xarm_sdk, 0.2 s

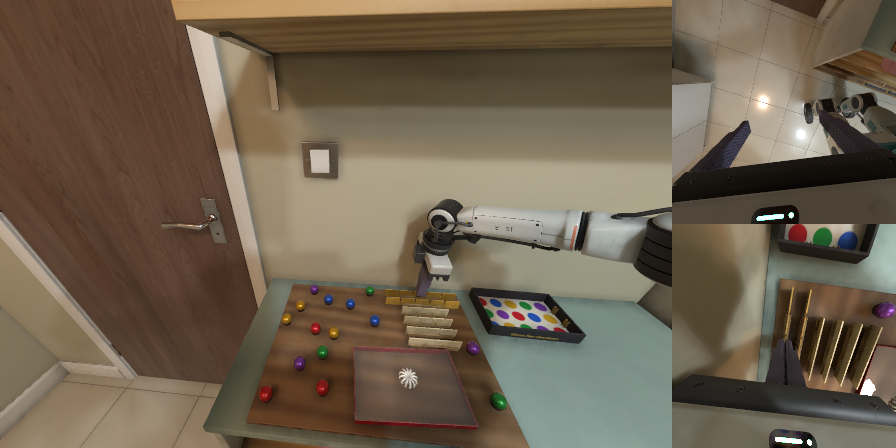R 499 -427 42, 9 -5 -99, -89 44 -11, 1. L 271 400 196, 0 0 -100, 0 -100 0, 128. Base. Head -21 30. Camera 155 -32 529, 81 -31 -50, -36 -93 0
right.set_servo_cartesian([499.5, -426.6, 42.0, -173.9, 0.0, -116.1])
right.set_gripper_position(7)
left.set_servo_cartesian([270.7, 399.6, 195.8, 180.0, 0.0, 0.1])
left.set_gripper_position(850)
base.move(0.0, 0.0, 0.0)
head.move(-21.0, 29.9)

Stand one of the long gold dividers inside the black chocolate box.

right.set_servo_cartesian([498.6, -426.3, 43.5, -174.0, 0.0, -116.2])
right.set_gripper_position(0)
left.set_servo_cartesian([270.6, 399.6, 195.8, 180.0, 0.0, 0.1])
head.move(-20.9, 30.0)
